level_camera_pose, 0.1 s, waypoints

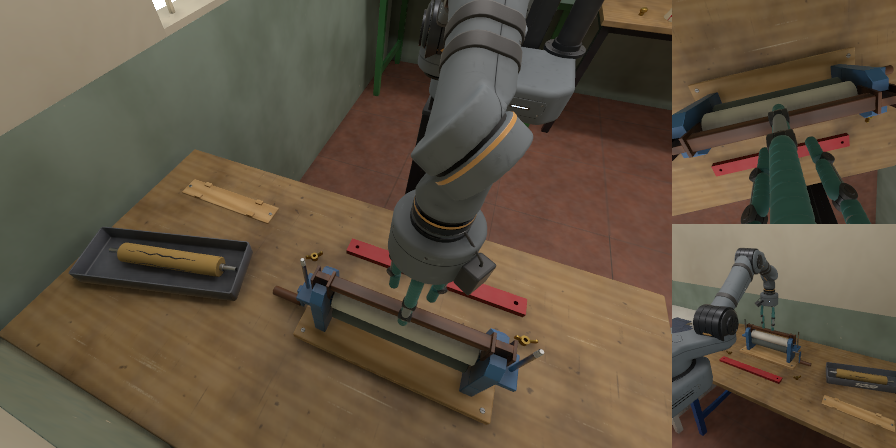R 105 471 210, 0 100 -1, -99 0 -11, 56. Base. Camera 690, -2 80 60, 100 2 0
R526618302500600499401500489056 B500500500

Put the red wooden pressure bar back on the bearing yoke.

R529610307500600499401500488085
